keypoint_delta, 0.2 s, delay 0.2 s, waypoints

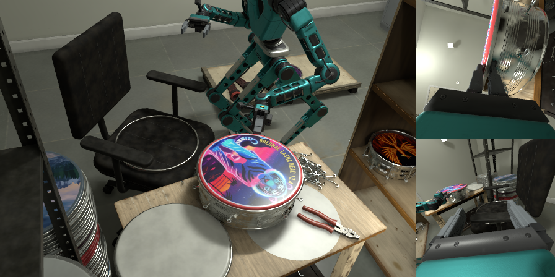R -45 849 1724, -25 7 -96, -97 -2 25, 94. L 208 952 1119, -21 0 -98, -3 100 1, 17. Camera 1628, 2 66 75, 100 -3 0

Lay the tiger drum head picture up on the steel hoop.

R500499500 L500506503500500500500500500
